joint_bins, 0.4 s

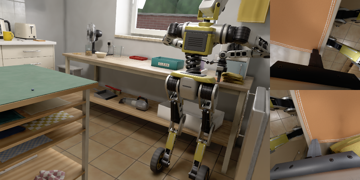R joints 71 35 -101 120 65 -79 -3, 315 -95 793, 0 0 -100, 100 4 0, 0. L joints 73 36 -103 121 65 -78 2, 309 101 793, 0 0 -100, -100 -4 0, 0. Torso joints 396. Base. Camera -1394 -414 1121, 81 52 -28, 56 -82 8

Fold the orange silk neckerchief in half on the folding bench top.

139 129 138 138 144 116 131 0 136 130 135 133 139 121 127 25 128 128 128 128
